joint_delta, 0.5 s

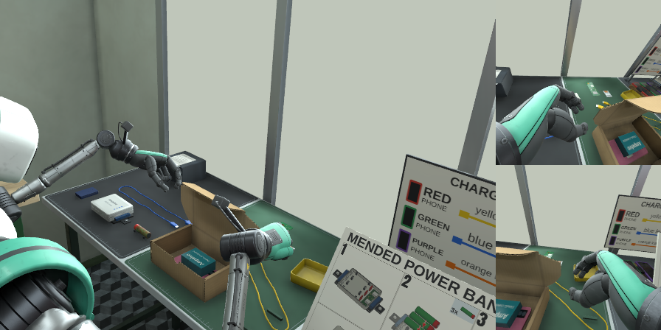R joints 37 56 -20 121 47 -58 63, 568 -193 157, 32 51 -80, 95 -21 24, 27, tips 15 27 124, 23 69 125, 6 69 125, -10 40 66, -22 39 59. L joints 46 42 -14 92 79 -67 33, 610 202 152, -1 -77 -64, -100 0 0, 25, tips 15 -27 125, 24 -67 125, 6 -67 126, -10 -40 66, -21 -39 60. Torso joints 222. Base. Camera -108 -773 751, 67 63 -40, 70 -71 5

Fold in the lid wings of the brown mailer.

R584436493284803495280496t500500500i500499500m500499500r500500501l501501500 Lt500500500i500500500m500500500r500500500l500500499 B500500500
